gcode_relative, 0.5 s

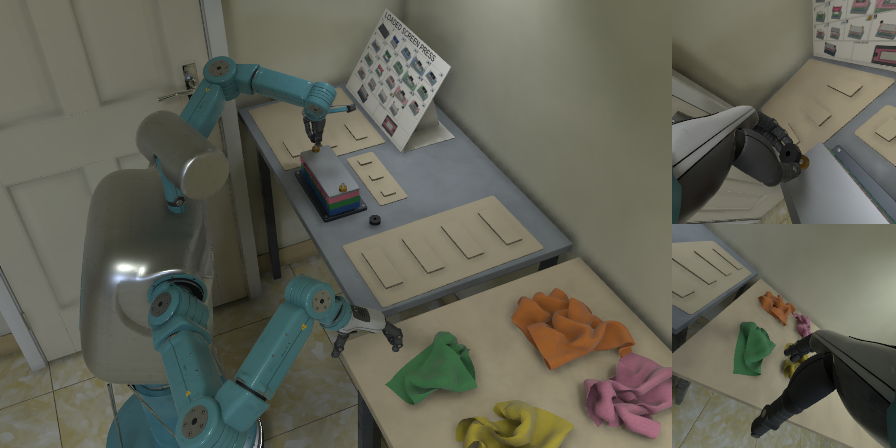R 474 -370 194, 0 0 -100, 100 0 0, 96, tips 15 -12 123, 21 106 124, 4 106 125. L 515 437 131, 0 0 -100, 18 -98 0, 26, tips 15 -28 124, 23 -69 125, 6 -67 125. Base. Camera 273 -1202 1318, 13 72 -68, 98 -20 -2

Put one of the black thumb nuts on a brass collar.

T2 G91 G1 X-1.1 Y-1.6 Z-8.6 A0.3 B0.6 C0.0 S10.1
